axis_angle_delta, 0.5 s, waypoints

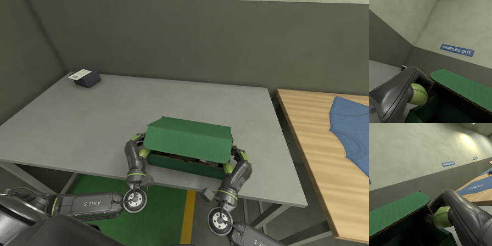R 457 1 128, 88 44 -15, 46 -74 50, 1, tips 17 39 124, 18 59 125, 5 52 125, -11 48 120, -27 50 109. L 412 287 128, 98 -10 -15, -16 -84 -51, 0, tips 18 -40 124, 22 -57 127, 5 -48 124, -12 -49 120, -27 -48 109. Base. Head 21 46. Camera 96 30 597, 65 25 -72, 36 -93 0

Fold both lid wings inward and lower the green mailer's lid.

right position: -2.6 -1.6 0.4; rotation: -0.65 0.20 0.73 1.3; gripper: 3.1; thumb: -0.1 -1.8 -0.1; index: 0.2 1.6 -0.1; middle: 0.0 1.4 0.0; ring: 0.0 2.1 0.1; little: 0.0 1.9 0.0
left position: 0.1 0.0 -0.2; rotation: 0.87 0.36 -0.32 1.5; thumb: -1.0 -2.0 -0.9; index: -0.3 2.3 -1.0; middle: -0.1 0.0 0.0; ring: 0.0 0.0 0.0; little: 0.0 0.0 0.0
